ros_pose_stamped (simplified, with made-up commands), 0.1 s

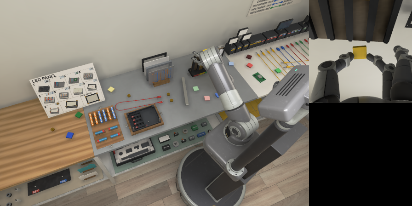R 626 -334 237, 96 -29 6, 29 96 -1, 36, tips 0 -31 176, 30 101 173, 0 28 178, -30 101 173. Base. Camera -49 676 1334, 43 -33 -84, -62 -79 0
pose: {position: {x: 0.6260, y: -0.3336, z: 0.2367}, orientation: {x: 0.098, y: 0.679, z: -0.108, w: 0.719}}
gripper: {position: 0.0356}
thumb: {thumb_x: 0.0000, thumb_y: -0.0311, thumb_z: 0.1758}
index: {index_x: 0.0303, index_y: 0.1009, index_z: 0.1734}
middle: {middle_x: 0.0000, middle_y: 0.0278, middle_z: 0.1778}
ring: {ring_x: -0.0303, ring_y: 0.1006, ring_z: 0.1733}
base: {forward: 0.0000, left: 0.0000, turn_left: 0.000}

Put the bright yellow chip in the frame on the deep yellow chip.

pose: {position: {x: 0.6276, y: -0.3349, z: 0.2325}, orientation: {x: 0.095, y: 0.681, z: -0.111, w: 0.718}}
gripper: {position: 0.0210}
thumb: {thumb_x: 0.0000, thumb_y: -0.0258, thumb_z: 0.1745}
index: {index_x: 0.0303, index_y: 0.1007, index_z: 0.1735}
middle: {middle_x: 0.0000, middle_y: 0.0203, middle_z: 0.1763}
ring: {ring_x: -0.0303, ring_y: 0.1004, ring_z: 0.1734}
base: {forward: -0.0001, left: 0.0000, turn_left: 0.000}
